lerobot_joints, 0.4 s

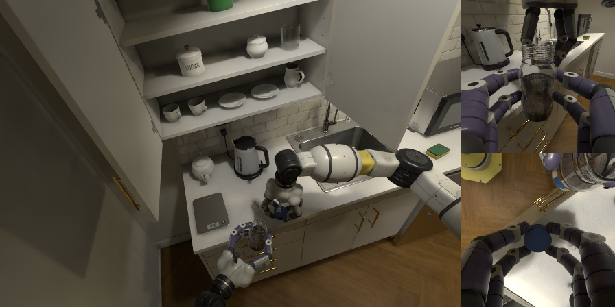R joints 91 15 -77 82 -95 100 -154, 762 -31 1000, 9 4 -100, 76 65 9, 34, tips 31 -29 233, 29 30 234, -29 28 233, -29 -29 233. L joints 44 56 -52 116 -76 23 -133, 723 125 994, 44 -88 -17, -90 -42 -12, 70, tips 29 47 234, 29 -49 234, -29 -49 234, -29 46 234. Torso joints 590. Camera 267 352 1981, 68 -27 -68, -49 -86 -15
{"right_j1.pos": 91.0, "right_j2.pos": 14.9, "right_j3.pos": -76.6, "right_j4.pos": 82.2, "right_j5.pos": -94.7, "right_j6.pos": 99.7, "right_j7.pos": -153.9, "right_grip.pos": 17, "right_thumb_x.pos": 30.9, "right_thumb_y.pos": -29.5, "right_thumb_z.pos": 233.4, "right_index_x.pos": 29.5, "right_index_y.pos": 29.7, "right_index_z.pos": 233.5, "right_middle_x.pos": -29.5, "right_middle_y.pos": 27.9, "right_middle_z.pos": 233.1, "right_ring_x.pos": -29.5, "right_ring_y.pos": -29.1, "right_ring_z.pos": 233.5, "left_j1.pos": 43.8, "left_j2.pos": 55.9, "left_j3.pos": -51.7, "left_j4.pos": 116.4, "left_j5.pos": -76.4, "left_j6.pos": 22.6, "left_j7.pos": -133.2, "left_grip.pos": 35, "left_thumb_x.pos": 29.4, "left_thumb_y.pos": 46.7, "left_thumb_z.pos": 234.4, "left_index_x.pos": 29.5, "left_index_y.pos": -48.8, "left_index_z.pos": 234.2, "left_middle_x.pos": -29.5, "left_middle_y.pos": -48.6, "left_middle_z.pos": 234.2, "left_ring_x.pos": -29.5, "left_ring_y.pos": 46.3, "left_ring_z.pos": 234.0, "t1.pos": 589.9}

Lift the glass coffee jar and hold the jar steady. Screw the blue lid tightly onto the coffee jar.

{"right_j1.pos": 91.4, "right_j2.pos": 11.0, "right_j3.pos": -75.1, "right_j4.pos": 86.3, "right_j5.pos": -93.1, "right_j6.pos": 98.5, "right_j7.pos": -154.3, "right_grip.pos": 9, "right_thumb_x.pos": 29.2, "right_thumb_y.pos": -7.3, "right_thumb_z.pos": 224.5, "right_index_x.pos": 29.5, "right_index_y.pos": -4.0, "right_index_z.pos": 220.1, "right_middle_x.pos": -29.5, "right_middle_y.pos": -4.0, "right_middle_z.pos": 220.1, "right_ring_x.pos": -29.5, "right_ring_y.pos": 4.3, "right_ring_z.pos": 220.2, "left_j1.pos": 32.8, "left_j2.pos": 60.1, "left_j3.pos": -47.6, "left_j4.pos": 121.1, "left_j5.pos": -70.2, "left_j6.pos": 22.8, "left_j7.pos": -145.4, "left_grip.pos": 27, "left_thumb_x.pos": 29.5, "left_thumb_y.pos": 19.5, "left_thumb_z.pos": 226.3, "left_index_x.pos": 29.5, "left_index_y.pos": -11.0, "left_index_z.pos": 222.9, "left_middle_x.pos": -29.5, "left_middle_y.pos": -11.0, "left_middle_z.pos": 222.9, "left_ring_x.pos": -29.5, "left_ring_y.pos": 10.0, "left_ring_z.pos": 222.9, "t1.pos": 590.0}
